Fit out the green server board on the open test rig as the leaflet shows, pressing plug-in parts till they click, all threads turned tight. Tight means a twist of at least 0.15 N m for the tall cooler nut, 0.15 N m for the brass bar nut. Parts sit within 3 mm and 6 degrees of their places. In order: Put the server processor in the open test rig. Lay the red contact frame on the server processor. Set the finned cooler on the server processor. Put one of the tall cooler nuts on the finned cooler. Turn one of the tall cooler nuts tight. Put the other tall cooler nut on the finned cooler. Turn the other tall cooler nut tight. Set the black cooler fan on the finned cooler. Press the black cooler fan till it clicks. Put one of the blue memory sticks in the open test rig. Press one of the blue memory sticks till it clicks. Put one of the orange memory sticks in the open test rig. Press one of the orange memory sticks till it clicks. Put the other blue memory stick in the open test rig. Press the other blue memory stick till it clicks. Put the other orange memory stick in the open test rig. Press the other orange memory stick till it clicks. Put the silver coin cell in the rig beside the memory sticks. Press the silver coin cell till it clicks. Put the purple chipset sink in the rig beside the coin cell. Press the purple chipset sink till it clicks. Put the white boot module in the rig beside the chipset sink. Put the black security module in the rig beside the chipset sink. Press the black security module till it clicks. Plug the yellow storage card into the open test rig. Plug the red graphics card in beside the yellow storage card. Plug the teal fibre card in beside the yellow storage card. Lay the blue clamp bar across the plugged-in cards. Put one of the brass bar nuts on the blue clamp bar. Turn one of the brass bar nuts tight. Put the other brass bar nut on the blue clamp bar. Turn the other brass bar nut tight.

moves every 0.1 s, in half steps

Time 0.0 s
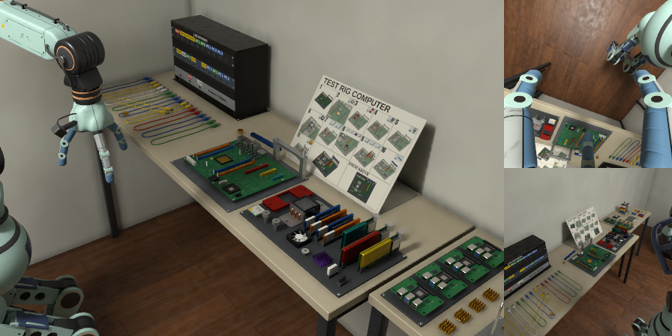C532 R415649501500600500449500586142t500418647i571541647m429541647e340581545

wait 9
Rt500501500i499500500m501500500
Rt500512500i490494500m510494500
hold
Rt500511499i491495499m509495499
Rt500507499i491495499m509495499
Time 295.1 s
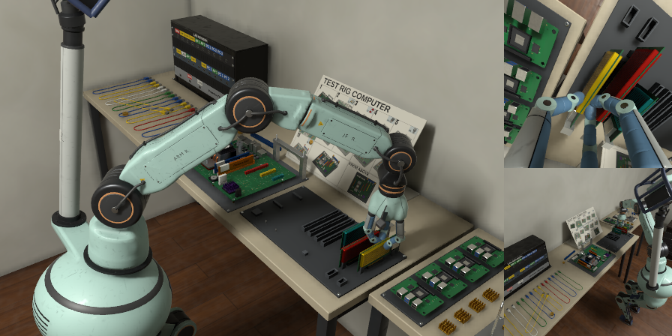C532 R584705499501600500442500581006t500486646i506507644m495507643e501616504

R499496502i470476468m528476470
R500484500t500534476
R501468498502500501500t500533476i471476468m527475470
R499448497
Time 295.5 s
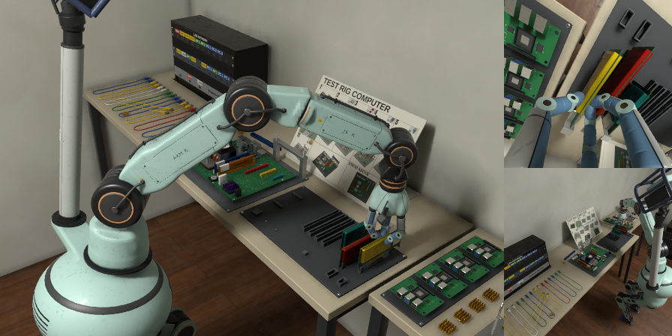C532 R584700499500600501442500581006t500486646i506507644m495507643e500615504

R497430501
R495414509
R489404520t500534475i472475468m526475470
R473416544
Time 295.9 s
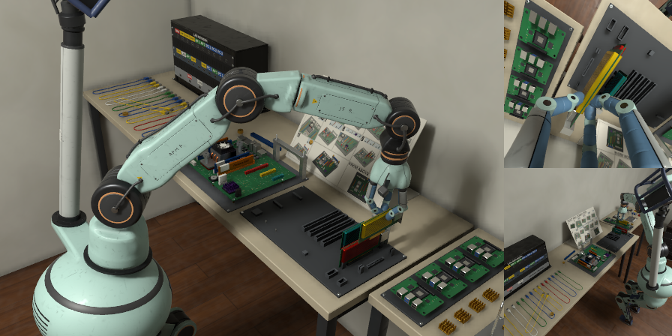C532 R582682502501600501442500581006t500486646i506507644m495507643e496610505

R458436568
R448464584i473475469m525474471
R444484591
R441496592
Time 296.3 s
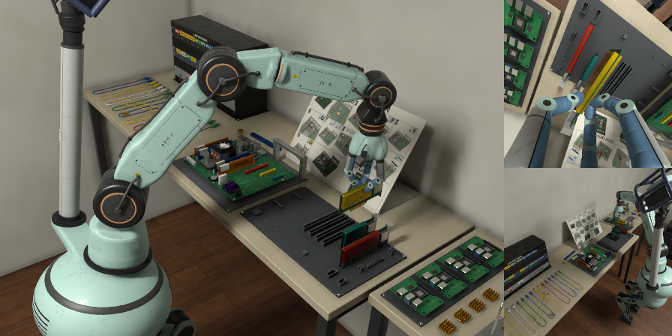C532 R570675520501600500442500581006t500486646i506507644m495507643e486601512

R441500594
R441500594i474474470m524473472
R443498593
R443498593
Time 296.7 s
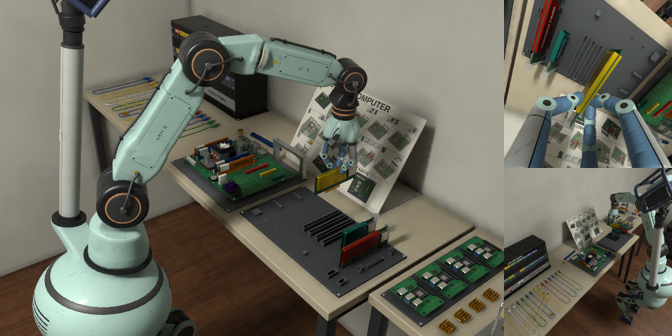C532 R557675541501600500442500581006t500486646i506507644m495507643e476595518

R443500593t500535474i474474471m523473473
R441500594
R441498594
R441500592i475474472m522472474
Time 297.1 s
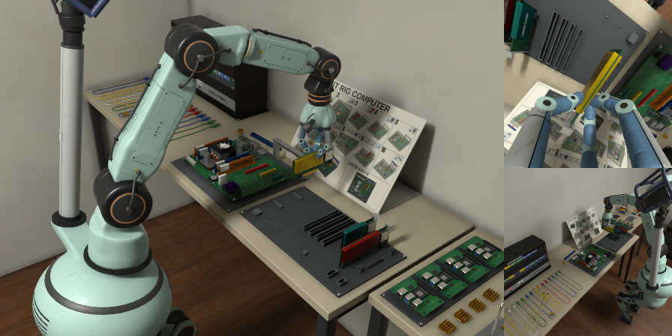C532 R546675558501600500442500581006t500486646i506507644m495507643e469593523

R443500593
R443500595t500534476i468478466m531478466
R443498593
R441500594
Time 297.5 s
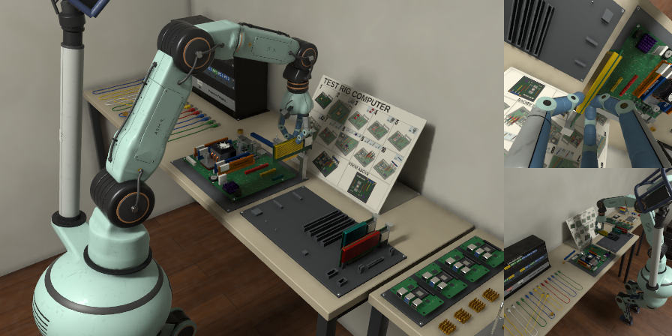C532 R532675581500600500442500581006t500486646i506507644m495507643e465592528

R444504591
R447520588
R450540580
R464558557
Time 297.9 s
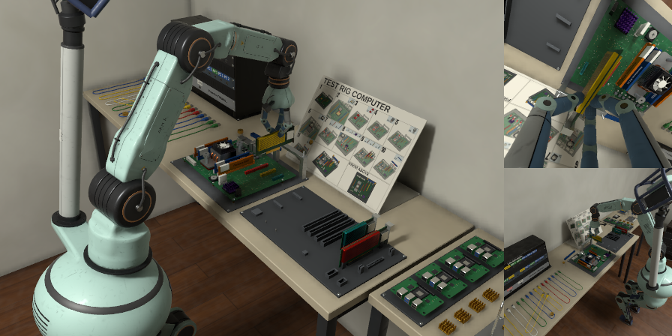C532 R520681599500600500442500581006t500486646i506507644m495507643e464595536

R478570535
R490566516504500501500
R496558505
R500544500
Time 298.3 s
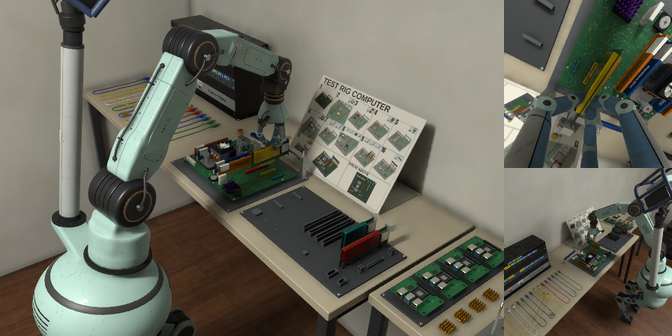C532 R518695602500600501442499581006t500486646i506507644m495507643e466598540

R500532500
R500516500
hold
hold
hold
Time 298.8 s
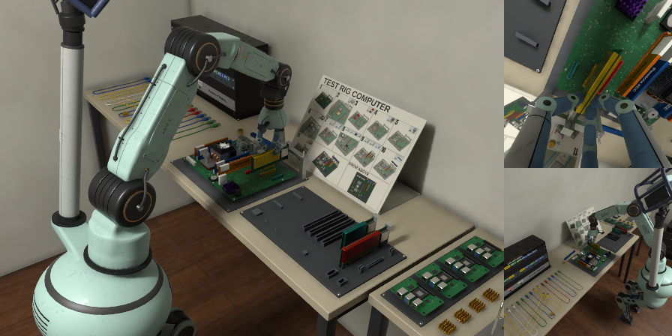C532 R518698602500600502442498581006t500486646i506507644m495507643e467599541

hold
R500502500497500501500
R502506501494500500500
R502510501492500499500
R500510500
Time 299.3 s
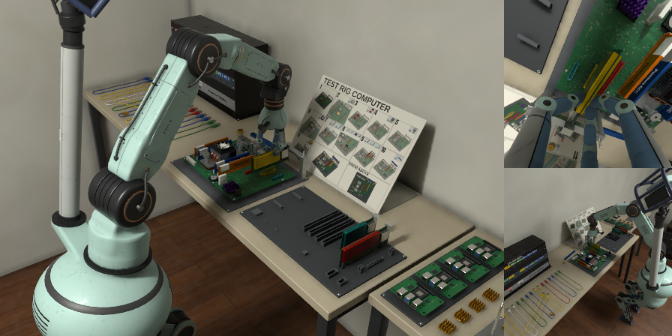C532 R518699602500600498442502581006t500486646i506507644m495507643e468601543

R500508500
R500508500
R500508500
R500506500
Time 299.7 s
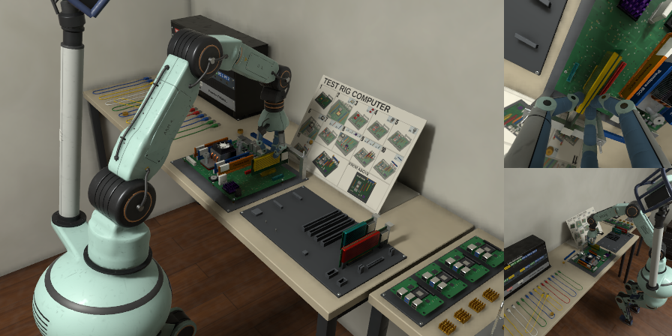C532 R518701602500600498442502581006t500486646i506507644m495507643e468601543

hold
hold
R501508498
R501510498
R499514497499502502500
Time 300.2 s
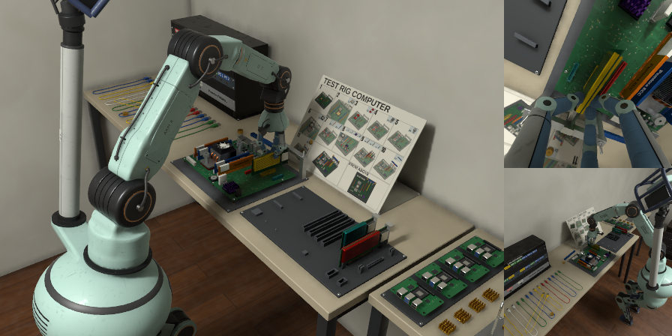C532 R518701602500600498442502581006t500486646i505507644m495508643e468602544

R498516499
R498518499
R499522497
R497524497
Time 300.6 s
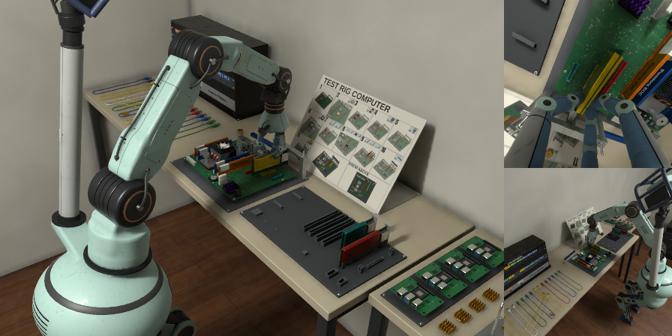C532 R519702602500600498443502582006t500486645i505508644m496508643e469602544

R499524497
R500522500
Rm530477467
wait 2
R500514500t500518490i482487486m518487486
R500508500t500501500i499500500m501500500
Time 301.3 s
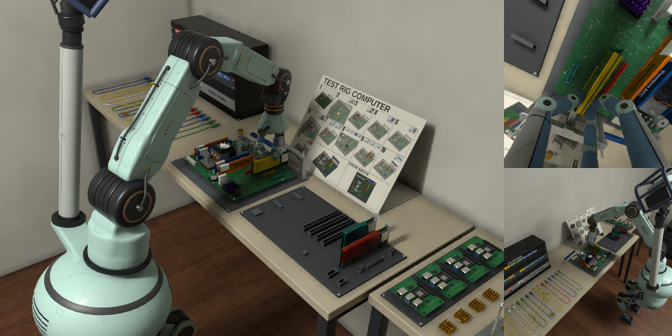C532 R518703602500600498443502582006t500486645i506508644m496508643e469602544

R500506500t500498500i501501500m498501500
R500504500500500500500t500496500i503502500m497502500
R500486500t500494500i507502501m493502501
R504464495t500493500i509502501m491502502
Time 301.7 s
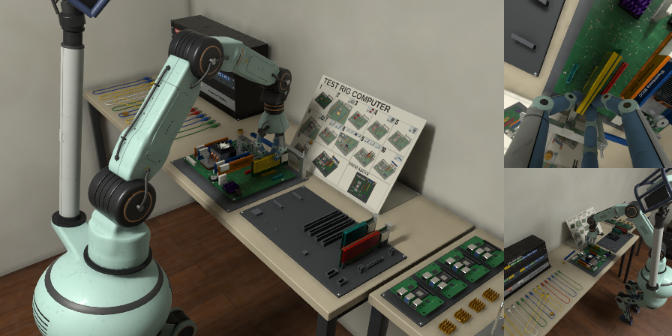C532 R518702602499600497443502582014t500482646i509510644m492510644e469602544

R515458475t500496501i509501502m490501503
R529466451m493500502
R543484430
R551496418m498500500
